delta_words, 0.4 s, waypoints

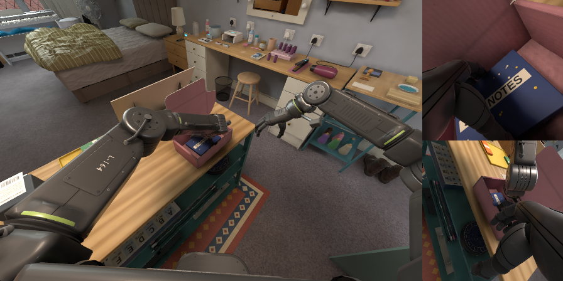R 215 429 397, 0 100 0, -99 0 15, 64, tips 13 1 104, 18 78 105, 4 78 105, -10 79 102, -23 79 90. L -41 579 499, 0 100 0, 74 0 -67, 81, tips 13 19 99, 18 -95 100, 3 -95 101, -11 -94 100, -24 -91 84. Base. Camera 1401, -1 76 65, 100 1 0

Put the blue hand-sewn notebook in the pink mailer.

R near 1 cw 1 open 1t500500500i500500500m500500500r500500500l500500500 L left 1 down 15 near 1 tipaway 0 close 1t498466506i500524505m500511502r501511503l500499500 B500500500
